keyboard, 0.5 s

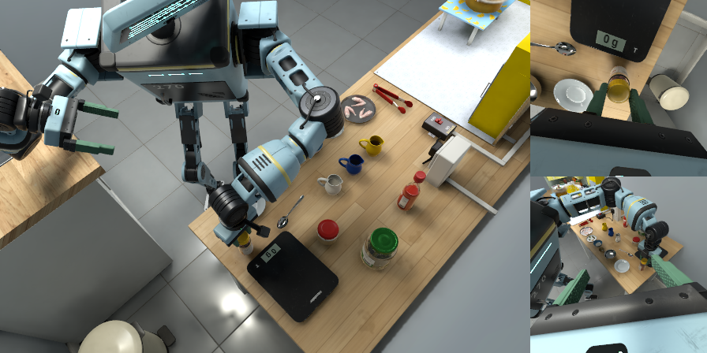R -395 653 504, 86 51 7, 19 -17 -97, 110. L -140 977 370, 1 100 1, -66 1 -75, 38. Camera 1877, -7 87 49, 100 8 0

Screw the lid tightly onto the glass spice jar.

L> f3 e35 x10
